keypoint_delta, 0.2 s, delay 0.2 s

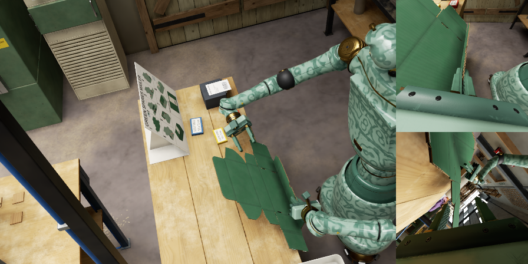R 3 1409 1032, 33 19 -92, 83 -52 19, 60. L 175 1512 810, -30 53 79, 95 24 20, 3. Base. Camera 2316, -12 78 62, 99 15 0

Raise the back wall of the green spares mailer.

R501510502493493497488485492 L494501499498498500506501501 B500500500
